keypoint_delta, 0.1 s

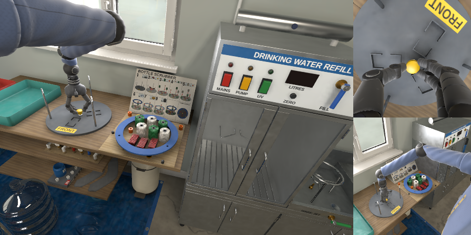R -526 700 1001, 0 100 -1, -92 0 -39, 24, tips 0 -24 175, 15 22 178, -15 22 178. Base. Camera 760, 7 57 82, 99 -11 0

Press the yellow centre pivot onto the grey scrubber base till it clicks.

R499504500487500494514500505t500517494i500486495m500487496 B500500500
